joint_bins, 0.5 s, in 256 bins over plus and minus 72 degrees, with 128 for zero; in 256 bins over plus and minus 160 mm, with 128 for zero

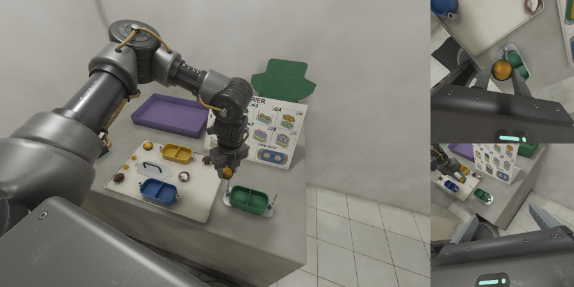R joints 111 81 -80 136 -63 17 -73, 433 -314 426, 45 55 -71, 77 -63 0, 110. L joints 100 21 -112 113 -70 2 51, 466 151 189, 0 0 -100, 78 -63 0, 43. Torso joints 834. Base. Camera 123 33 710, 62 29 -73, 43 -90 0

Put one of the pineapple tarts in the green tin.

128 128 128 128 128 128 128 255 116 113 126 109 131 123 126 99 128 128 128 128
